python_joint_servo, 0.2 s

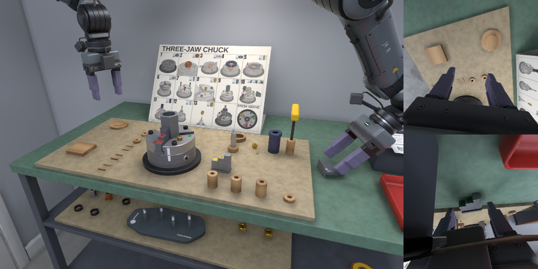R joints 22 -1 53 43 35 -92 -6, 338 -326 37, -16 63 -76, -96 -26 -1, 66. L joints 18 56 -50 101 -68 -37 0, 331 331 160, 0 0 -100, 91 -40 0, 62. Torso joints 786. Base. Camera -302 -206 382, 85 31 -43, 34 -94 -2
right.servo_j([0.378, -0.021, 0.929, 0.755, 0.606, -1.611, -0.099])
right.gripper.move(0.066)
left.servo_j([0.313, 0.975, -0.875, 1.755, -1.183, -0.644, -0.008])
left.gripper.move(0.062)
torso.move(0.786)
base.move(0.000, 0.000, 0.000)

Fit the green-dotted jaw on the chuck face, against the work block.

right.servo_j([0.387, -0.024, 0.955, 0.716, 0.587, -1.565, -0.091])
